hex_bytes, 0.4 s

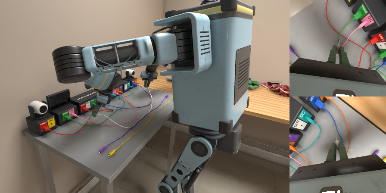R 30 436 1235, -15 91 39, 94 0 35, 11. L -238 434 779, -42 90 -8, -19 0 98, 11. Base. Camera 1320, 1 39 92, 100 -4 0

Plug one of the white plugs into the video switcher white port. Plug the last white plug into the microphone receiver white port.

92660F87598280C4A5FFF7C4B8C7D966E802B5DFFF800800800
